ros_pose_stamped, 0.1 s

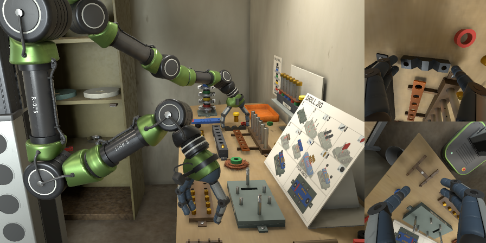R 424 -299 102, 0 0 -100, -77 64 0, 62, tips 0 -40 146, 12 39 147, -12 39 147. L 664 596 29, -3 -9 -100, 100 9 -4, 109, tips 0 64 146, 12 -63 147, -12 -63 147. Base. Camera 372 -987 531, 2 96 -29, 100 -3 -4
right_pose: {position: {x: 0.4239, y: -0.2985, z: 0.1022}, orientation: {x: -0.423, y: 0.906, z: -0.002, w: 0.002}}
right_gripper: {position: 0.0615}
right_thumb: {thumb_x: 0.0000, thumb_y: -0.0398, thumb_z: 0.1458}
right_index: {index_x: 0.0115, index_y: 0.0390, index_z: 0.1468}
right_middle: {middle_x: -0.0115, middle_y: 0.0388, middle_z: 0.1468}
left_pose: {position: {x: 0.6638, y: 0.5957, z: 0.0287}, orientation: {x: 0.675, y: 0.737, z: -0.043, w: 0.021}}
left_gripper: {position: 0.1092}
left_thumb: {thumb_x: 0.0000, thumb_y: 0.0637, thumb_z: 0.1457}
left_index: {index_x: 0.0115, index_y: -0.0626, index_z: 0.1469}
left_middle: {middle_x: -0.0115, middle_y: -0.0626, middle_z: 0.1469}
base: {forward: 0.0000, left: 0.0000, turn_left: 0.000}

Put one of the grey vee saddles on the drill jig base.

right_pose: {position: {x: 0.4237, y: -0.2989, z: 0.1020}, orientation: {x: -0.423, y: 0.906, z: -0.001, w: 0.002}}
right_gripper: {position: 0.0623}
right_thumb: {thumb_x: 0.0000, thumb_y: -0.0400, thumb_z: 0.1458}
right_middle: {middle_x: -0.0115, middle_y: 0.0395, middle_z: 0.1468}
left_pose: {position: {x: 0.6636, y: 0.5957, z: 0.0196}, orientation: {x: 0.674, y: 0.737, z: -0.042, w: 0.023}}
left_gripper: {position: 0.1095}
left_thumb: {thumb_x: 0.0000, thumb_y: 0.0640, thumb_z: 0.1458}
left_index: {index_x: 0.0115, index_y: -0.0635, index_z: 0.1467}
left_middle: {middle_x: -0.0115, middle_y: -0.0634, middle_z: 0.1467}
base: {forward: 0.0001, left: -0.0001, turn_left: 0.000}
